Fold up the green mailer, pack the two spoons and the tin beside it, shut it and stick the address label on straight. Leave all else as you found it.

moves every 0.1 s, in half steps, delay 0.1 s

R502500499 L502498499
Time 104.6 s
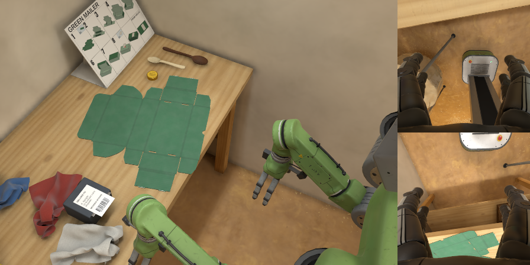C552 R562781419500600500440500420126t518426647i518574647m482574647r482426647e620746377 L471781360500600500560500580126t518574647i518426647m482426647r482574647e530745319

hold
L501502498499498502500
L501504498498496501500
L499506496495494503500
L500510494495490505500
L498514493494488507500
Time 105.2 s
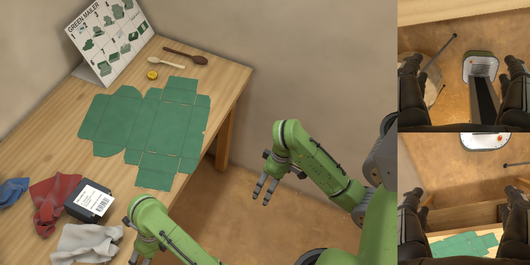C552 R562781419500600500440500420126t518426647i518574647m482574647r482426647e620746377 L471781359499600498558502581126t518574647i518426647m482426647r482574647e531746319

L496516493492486506500
L496518491492484508500e506508502
L494520490491480512500e508510500
L494522490488478513500e510512501
L494522490488476515500
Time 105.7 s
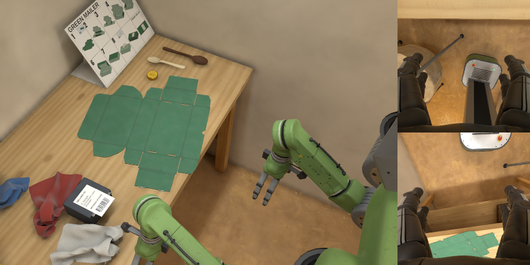C552 R562781419500600500440500420126t518426647i518574647m482574647r482426647e620746377 L469787357492599489544513589126t518574647i518426647m482426647r482574647e532749319

L493522488489474520500
L490524489490474524500
L488524489491472527500e515522500
L488524489493472527500e515518498
L488524491494470531500
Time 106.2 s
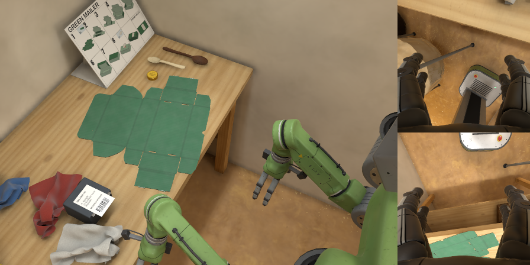C552 R562781419500600500440500420126t518426647i518574647m482574647r482426647e620746377 L466792354479595478521527594126t518574647i518426647m482426647r482574647e535754320

L487520493495470534500
L487518495498470539500
R500498500 L488516497502472542500
L487514501505472545500
L488510505511474546500
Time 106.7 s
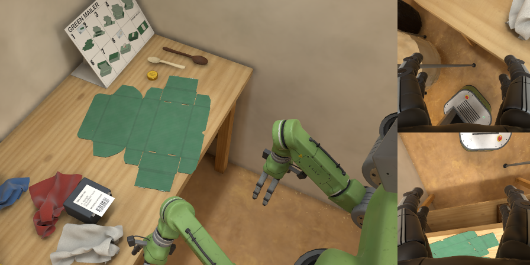C552 R562781419500600500440500420126t518426647i518574647m482574647r482426647e620746377 L462798353458585467486530594126t518574647i518426647m482426647r482574647e539761318

L490508508516476550500
L493506513520480551500
L494502517524484550500
L494500523528488551500
L495502526532494552500
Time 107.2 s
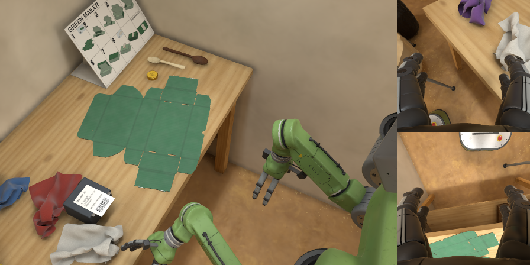C552 R562781419500600500440500420126t518426647i518574647m482574647r482426647e620746377 L458799356430564468458499591126t518574647i518426647m482426647r482574647e545768315

L496506530532504552500
L501512537531514547500
L509518546534522542500
L521522555538530537500
L534520569539540531500
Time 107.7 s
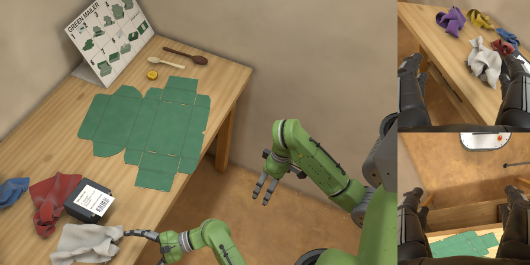C552 R562781419500600500440500420126t518426647i518574647m482574647r482426647e620746377 L457801367407536490474457587126t518574647i518426647m482426647r482574647e552774307

L535496586532554529500
L534456600515564531500
L536428609499568537500e509494480
L548422608490568539500e508490486
L566434602486568538500e508492486
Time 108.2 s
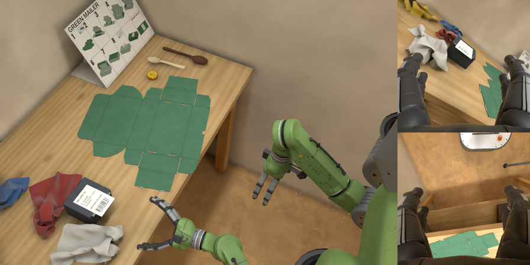C552 R562780419500600500440500420126t518426647i518574647m482574647r482426647e620746377 L467792393410509542531445578126t518574647i518426647m482426647r482574647e556775299

L581448594483568535500e508494486
L594464584479568532500
L604478570475568531500
L609494557474566528500
L611508541470562527500
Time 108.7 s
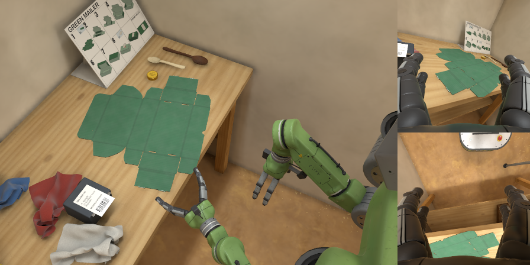C552 R562781419500600500440500420126t518426647i518574647m482574647r482426647e620745377 L491783417448500585582474550126t518574647i518426647m482426647r482574647e558773295

L606512530470560529500e506494491
L596504519468558537500e505502497
L582496509468554545500
L568492501468550550500
L556500490468546550500
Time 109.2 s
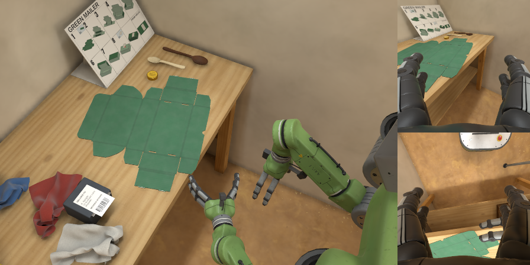C552 R562781419500600500440500420126t518426647i518574647m482574647r482426647e620746377 L517785423491517598599512507126t518574647i518426647m482426647r482574647e559772293

L544506481468542550500
L532514471469538548500
L522516464468536545500e498498508
L511518459468532543500e498500508
L500518454469528541500e496498507
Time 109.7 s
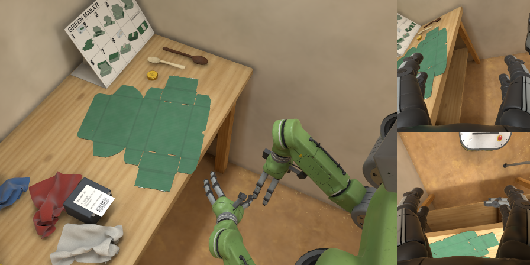C552 R562781419500600500440500420126t518426647i518574647m482574647r482426647e620746377 L527789417511542590584544469126t518574647i518426647m482426647r482574647e559770294

L492518452467524539500e496494507
L484514450468522537500e496494507
L480512449469520533500e496496507
L480512449472518530500e497498505
L484514450471514525500e497498503
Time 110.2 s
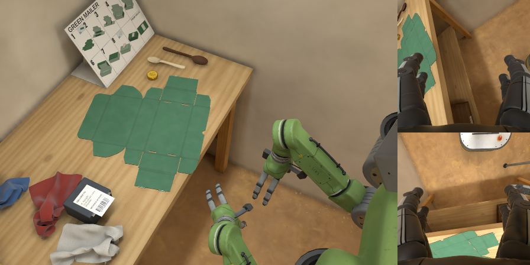C552 R562781419500600500440500420126t518426647i518574647m482574647r482426647e620746377 L525795402509571570555555437126t518574647i518426647m482426647r482574647e559769295

L488516451470510521500e498496501
L496518453471506517500e498496499
L501518457474504512500e499498498
L504518462477502508500e499498498
L502516468480500507500e498498499
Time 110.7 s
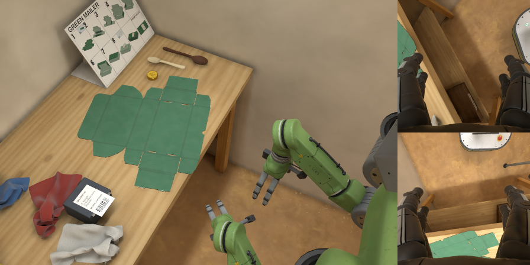C552 R562781419500600500440500420126t518426647i518574647m482574647r482426647e620746377 L523800391502585552543546422126t518574647i518426647m482426647r482574647e559769294

L503512472481498508500e498498499
L502508478486498507500e498500499
L502504484491500504500
L501502490494500500500
hold
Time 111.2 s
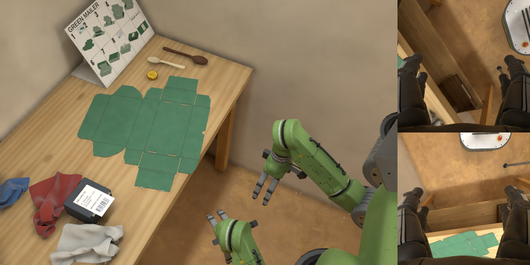C552 R562781419500600500440500420126t518426647i518574647m482574647r482426647e620746377 L523804383496592539541537416126t518574647i518426647m482426647r482574647e559769293

hold
hold
hold
R504500501502500499500
R507502506505498497500
R509506513507496496500
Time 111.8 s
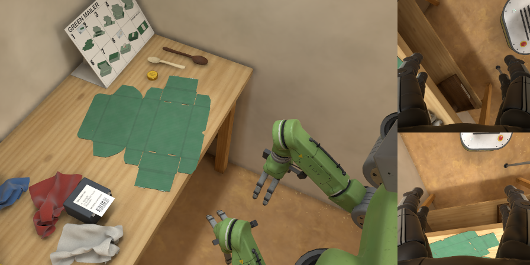C552 R562781420501600501440501420126t518426647i518574647m482574647r482426647e620746377 L523804383497592538541536416126t518574647i518426647m482426647r482574647e559768294

R511508520510492494500
R514508524514490493500
R515508531517490490500e505504497
R518508536521488489500e505500497
R520508542524486488500e507504498
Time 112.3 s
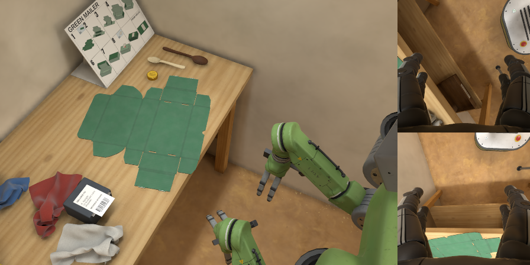C552 R566783427507599513446514417126t518426647i518574647m482574647r482426647e620747377 L523804383497592538541536416126t518574647i518426647m482426647r482574647e559768294

R520506549529482485500e507506496
R518502556531480483500e507506498
R513498559533478484500e509510496
R510494563538476483500e509514496 Le499502502
R504488565540472482500e511514497 Le500498500
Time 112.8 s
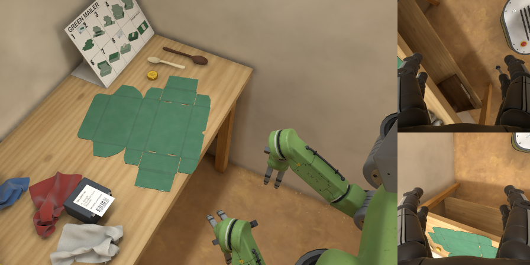C552 R570784440515592536463539416126t518426647i518574647m482574647r482426647e622748376 L523804383497592538541536416126t518574647i518426647m482426647r482574647e559769294

R497480565542468482500e512512495 Le500494500
R489474565544466481500e514512495 Le500494500
R479468563546462481500e516512496 Le500494500
R466464557548460482500e516514494 Le500494500
R454458548550456482500
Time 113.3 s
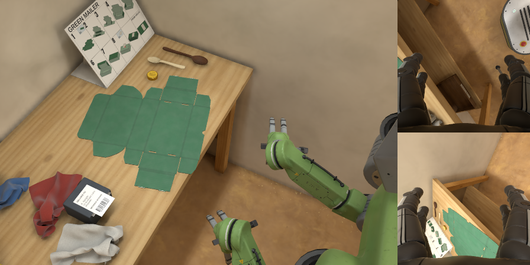C552 R569778458514570570495571430126t518426647i518574647m482574647r482426647e624751375 L523804383497592538541536416126t518574647i518426647m482426647r482574647e559768294

R441454536550452482500 Le501510498
R429452525550450482500
R417452509550446482500
R407454490550442482500 L500500500
R400458472550438482500e520504495
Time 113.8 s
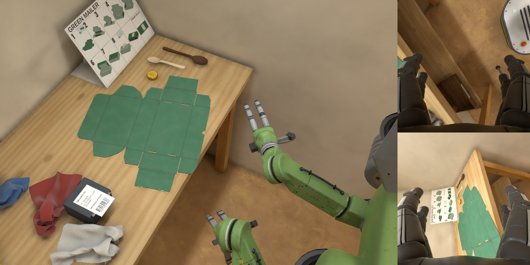C552 R552766468488533593531591472126t518426647i518574647m482574647r482426647e627756374 L523804383497592538541536416126t518574647i518426647m482426647r482574647e559768294

R396462454551436480500e518504494
R394468439552436476500
R393476427558436470500
R393480418566436461500
R398492415574438453500
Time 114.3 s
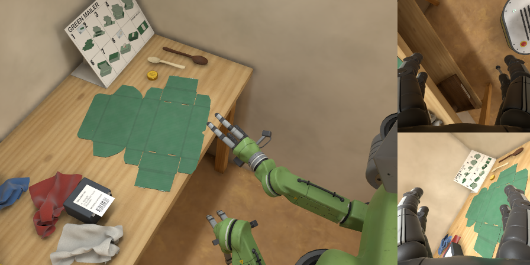C552 R521755453438498578550576542126t518426647i518574647m482574647r482426647e630758374 L523804383496592538541536416126t518574647i518426647m482426647r482574647e559768294

R402500417586442446500
R409514422598448441500
R416528433609452440500e460510512
R426546443616454437500e452508516
R438556453621452441500e449502522
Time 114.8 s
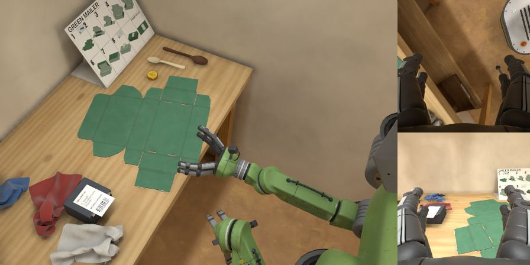C552 R495758433407493535536489593126t518426647i518574647m482574647r482426647e624760376 L523804383496592538541536416126t518574647i518426647m482426647r482574647e559768294

R450574462619450440500e448498526
R464582472612448444500e447496530
R477590477601446446500e448494532
R490590481590444449500e450488532 Le500506500
R502586484577442450500
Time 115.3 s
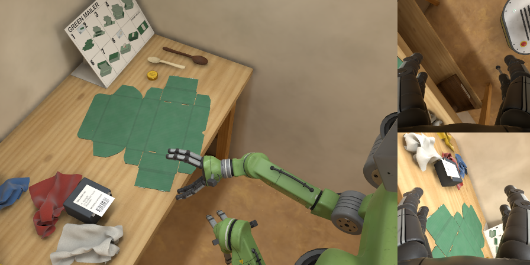C552 R485780424404527498474412539126t518426647i518574647m482574647r482426647e611761383 L523804383496592538541536416126t518574647i518426647m482426647r482574647e559768293

R516580488566442451500
R525570492556446451500
R532562498548450451500
R536550503539454452500
R539538508535458453500
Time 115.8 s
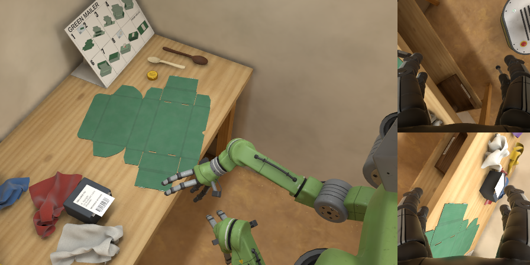C552 R490801421431570482436429470126t518426647i518574647m482574647r482426647e600757390 L523804383497592538541536416126t518574647i518426647m482426647r482574647e559768294

R542528515532462455500
R542518519530468458500
R541510523525472461500
R541502525522474462500
R537496526521478466500
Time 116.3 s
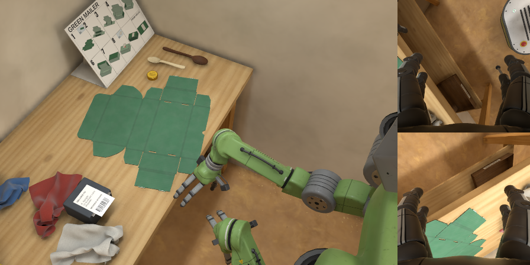C552 R502807427467593487431467435126t518426647i518574647m482574647r482426647e590752395 L523804383497592538541536416126t518574647i518426647m482426647r482574647e559768294

R533492523520482470500
R529488522517484475500
R525486521514488479500
R522488518511490482500
R517490513508492486500
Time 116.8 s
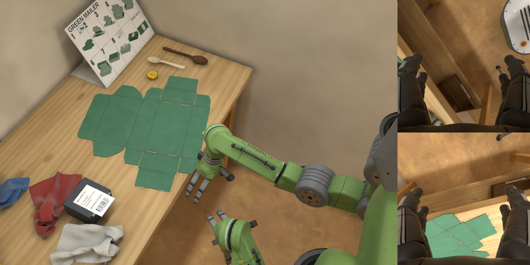C552 R510806433489599498437491423126t518426647i518574647m482574647r482426647e585748397 L523804383497592538541536416126t518574647i518426647m482426647r482574647e559768294

R512492509505494489500
R507494504504498493500
hold
R502498499
hold
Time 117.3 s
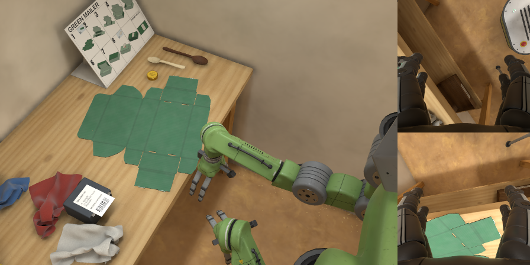C552 R513804435498600502440500420126t518426647i518574647m482574647r482426647e582746398 L523804383497592538541536416126t518574647i518426647m482426647r482574647e559768294

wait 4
R502498499
hold
hold
hold
Rt500498499i500502499m500502499r500498499
Rt500491495i500509495m500509495r500491495
Rt500482488i500519489m500519489r500481489
Rt500477484i500524485m500524485r500476485
Rt500481485i500521486m500521486r500479486
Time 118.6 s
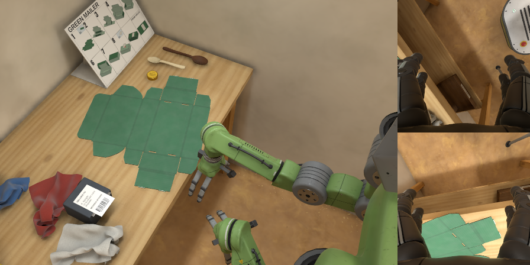C552 R513804435498600502440500420126t518413639i518586640m482586640r482414640e583746398 L523804383497592538541536416126t518574647i518426647m482426647r482574647e559768294

Rt500490491
hold
hold
hold
B501498501
B503493504
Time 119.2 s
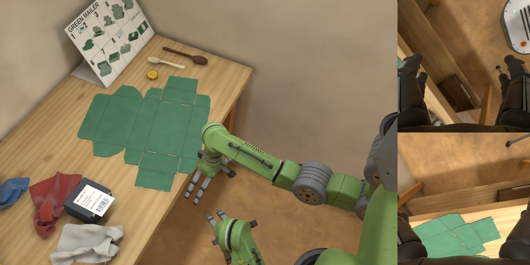C552 R513804435498600502440500420126t518399627i518602629m482602629r482398629e583746398 L523804383497592538541536416126t518574647i518426647m482426647r482574647e559768294

B507486508
B511479512
L505500505499500502500 B515471516
L502500507 B518464520
B522457523
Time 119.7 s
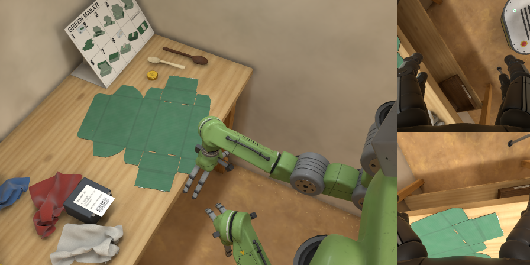C552 R511804441497600502442500418126t518399627i518602629m482602629r482398629e582746406 L523804389495592538543537418126t518574647i518426647m482426647r482574647e561768301

B525452526
B528447529
B530443532
L502500501 B532440534
B533437535
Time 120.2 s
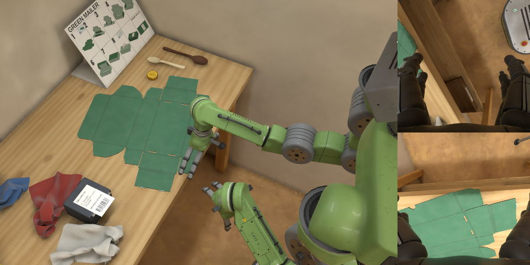C552 R504804463497600502452500412126t518399627i518602629m482602629r482398629e579746433 L521804413491592537552537423126t518574647i518426647m482426647r482574647e569768326

B534435536
B535434537
B535434537
B534435536
B533437535
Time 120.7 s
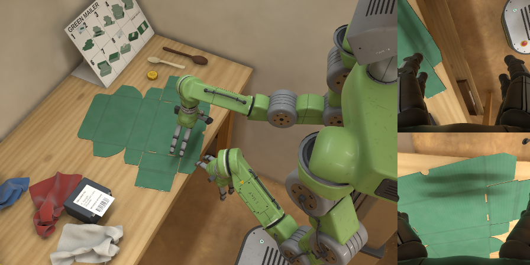C552 R492804487497600501464500407126t518399627i518602629m482602629r482398629e570746467 L516804440486592536562536430126t518574647i518426647m482426647r482574647e574768360

B532440534
B530443532
B528447530
B525452527
B522458523
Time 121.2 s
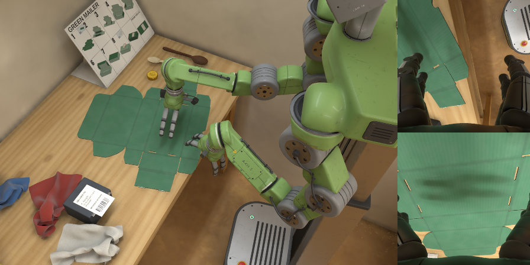C552 R479804507497600501475500403126t518399627i518602629m482602629r482398629e559746496 L508804463482592534569536438126t518574647i518426647m482426647r482574647e576768391

B518464520
B515471516
B511478512
B507486508
B503493504
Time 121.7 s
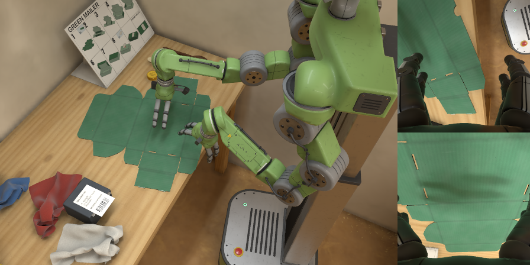C552 R471804517497600500481500402126t518399627i518602629m482602629r482398629e551746513 L503804475480592532573536442126t518574647i518426647m482426647r482574647e575768408

hold
hold
hold
hold
hold
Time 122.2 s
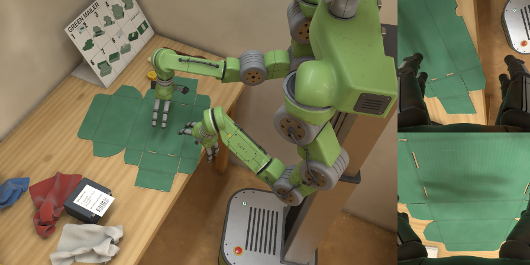C552 R471804517497600501481500402126t518399627i518602629m482602629r482398629e550746514 L503804475479592533573537443126t518574647i518426647m482426647r482574647e575768410

hold
hold
hold
R501500498t500502502i500498501m500498501r500502501 L502500499t500498500i500502500m500502500r500498500
R500502500t500508507i500492505m500492505r500508505 L500504500t500493500i500507500m500507500r500493500
